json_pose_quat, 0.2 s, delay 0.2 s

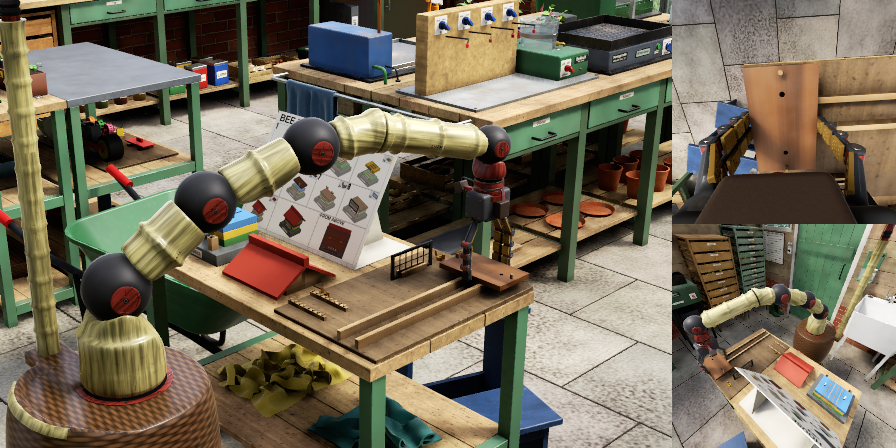R 812 -202 44, -1 0 -100, -100 -2 1, 99. Base. Camera -760 -1544 952, 60 71 -37, 76 -65 -1
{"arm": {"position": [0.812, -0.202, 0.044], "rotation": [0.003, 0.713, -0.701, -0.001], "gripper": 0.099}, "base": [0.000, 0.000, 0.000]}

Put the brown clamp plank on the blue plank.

{"arm": {"position": [0.804, -0.195, 0.077], "rotation": [0.002, 0.713, -0.701, 0.000], "gripper": 0.090}}
